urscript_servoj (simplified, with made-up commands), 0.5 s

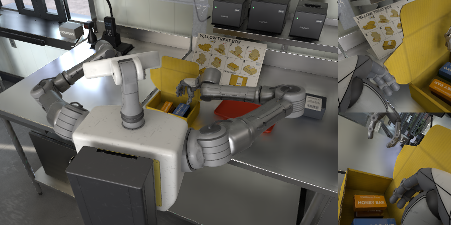R joints 75 57 -80 121 54 -36 50, 612 -24 130, 3 22 -97, 65 74 19, 53, tips 13 16 134, 25 85 135, 7 85 135, -11 86 131. L joints 48 61 -30 105 88 -67 19, 666 237 169, -16 -32 -93, -84 53 -4, 54, tips 13 -16 134, 25 -86 135, 7 -86 135, -11 -86 131. Torso joints 733. Base. Camera -537 -280 973, 75 22 -62, 27 -96 -1
right: servoj([1.3120, 0.9962, -1.4034, 2.1090, 0.9393, -0.6348, 0.8657])
right: rq_move(124)
right: set_thumb([0.013, 0.016, 0.134])
right: set_index([0.025, 0.085, 0.135])
right: set_middle([0.007, 0.085, 0.135])
right: set_ring([-0.011, 0.086, 0.131])
left: servoj([0.8425, 1.0560, -0.5258, 1.8341, 1.5346, -1.1746, 0.3359])
left: rq_move(123)
left: set_thumb([0.013, -0.016, 0.134])
left: set_index([0.025, -0.086, 0.135])
left: set_middle([0.007, -0.086, 0.135])
left: set_ring([-0.011, -0.086, 0.131])
set_torso([0.733])
set_base([0.000, 0.000, 0.0000])

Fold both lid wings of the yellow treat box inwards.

right: servoj([1.2164, 1.1593, -1.3138, 2.2398, 0.8578, -0.7513, 1.2207])
right: rq_move(123)
right: set_thumb([0.012, 0.015, 0.134])
left: servoj([0.8948, 0.9527, -0.5601, 1.6810, 1.4119, -1.1141, 0.6355])
left: set_thumb([0.013, -0.015, 0.134])
left: set_ring([-0.011, -0.085, 0.131])
set_torso([0.735])
set_base([0.000, 0.000, -0.0003])
